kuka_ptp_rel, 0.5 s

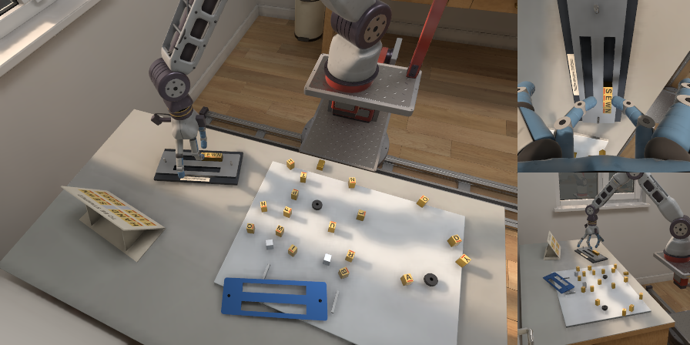R joints 37 37 101 0 41 124, 749 -341 72, 1 0 -100, -95 -32 -1, 126, tips 18 -98 131, 18 104 128, -18 20 147, -18 -19 147. Torso joints 386. Camera 1184 109 758, -50 -29 -82, -39 92 -8

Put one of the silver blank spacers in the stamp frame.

PTP_REL {A1 -9.86, A2 0.02, A3 -1.80, A4 0.14, A5 2.10, A6 -17.08}
